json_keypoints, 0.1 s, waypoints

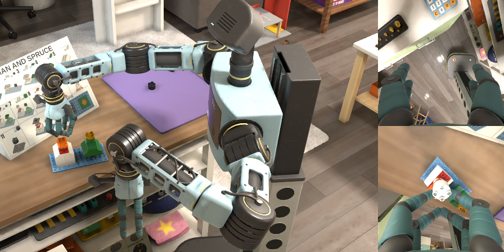R 585 -171 139, -9 0 -100, -54 -84 5, 23, tips 19 -18 129, 19 21 130, -19 5 126, -19 -5 126. L 369 324 286, 0 0 -100, 0 -100 0, 112, tips 19 66 131, 19 -66 131, -19 -66 131, -19 66 131. Base. Camera 350 1160 1231, -11 -77 -63, -99 11 3
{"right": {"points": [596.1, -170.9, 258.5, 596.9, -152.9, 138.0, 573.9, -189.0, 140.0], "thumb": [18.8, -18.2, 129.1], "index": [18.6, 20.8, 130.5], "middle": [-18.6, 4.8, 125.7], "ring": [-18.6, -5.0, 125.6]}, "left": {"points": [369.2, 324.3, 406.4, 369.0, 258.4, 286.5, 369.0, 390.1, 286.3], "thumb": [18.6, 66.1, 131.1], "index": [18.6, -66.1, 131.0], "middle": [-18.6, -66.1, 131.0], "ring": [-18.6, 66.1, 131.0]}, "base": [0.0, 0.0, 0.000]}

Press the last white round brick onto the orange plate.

{"right": {"points": [596.4, -162.6, 256.4, 588.1, -150.4, 136.5, 573.0, -174.7, 138.5], "thumb": [18.7, 8.1, 116.8], "index": [18.6, -22.0, 103.8], "middle": [-18.6, -20.1, 108.4], "ring": [-18.6, 19.7, 108.5]}, "left": {"points": [369.1, 324.6, 406.3, 369.0, 258.7, 286.4, 369.0, 390.4, 286.3]}, "base": [-0.1, 0.1, 0.000]}
